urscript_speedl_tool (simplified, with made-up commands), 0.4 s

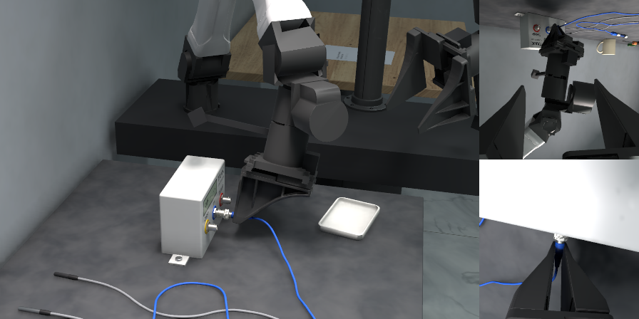R 6 522 895, -20 95 -25, 18 29 94, 8. L 257 405 994, -86 35 -38, 44 10 -89, 75. Camera 564, 1 44 90, 100 -1 0

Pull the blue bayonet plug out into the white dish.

right: speedl(in_tool([-0.117, -0.012, -0.029, 0.11, -0.31, -0.11]), a=5)
right: rq_move(255)
left: speedl(in_tool([0.000, 0.000, 0.000, 0.00, 0.00, 0.00]), a=5)
left: rq_move(0)
